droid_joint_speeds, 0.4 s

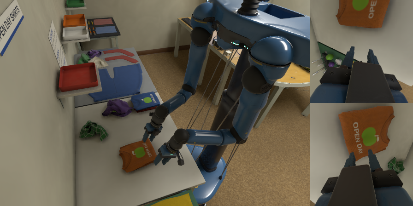R joints -33 -2 105 -9 -82 -65, 451 -17 88, 38 6 -92, 92 11 39, 41. L joints -10 -14 119 -2 -79 -82, 440 164 112, 44 -3 -90, -90 2 -44, 42. Torso joints 741. Base. Camera 659 623 1023, -26 -68 -68, -94 33 3

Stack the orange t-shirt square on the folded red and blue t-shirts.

[-0.16, -0.46, 0.21, -0.36, 0.71, 0.23, 0.56, -0.55, -0.38, -0.06, -0.52, 0.84, 0.69, 0.55, 0.000, 0.000, 0.000, 0.000]
